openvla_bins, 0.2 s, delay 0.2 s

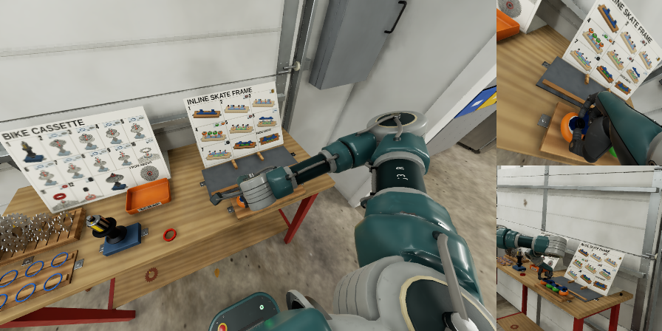R -13 117 604, 1 66 75, -22 -73 65, 12, tips 17 28 107, 19 65 109, 6 45 63, -10 43 56, -22 41 51. Base. Head -23 48. Camera 575, 0 -67 -74

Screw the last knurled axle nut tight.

128 128 128 126 88 81 39 129 129 128 128 128 128 128 128 131 128 128 129 128 128 129 128 128 128 128 128
